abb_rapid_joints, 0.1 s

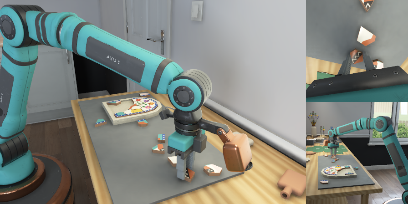R joints 75 25 83 0 72 10, 272 -806 808, 1 0 -100, 100 8 1, 34. Camera -158 -1074 1204, 69 62 -38, 67 -75 0
MoveAbsJ [75.4,25.1,82.7,0.5,72.0,9.8], vmax, fine, tool0;
g_MoveTo 34.5;

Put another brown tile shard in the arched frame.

MoveAbsJ [75.4,24.9,82.3,0.5,72.5,9.8], vmax, fine, tool0;
g_MoveTo 30.3;
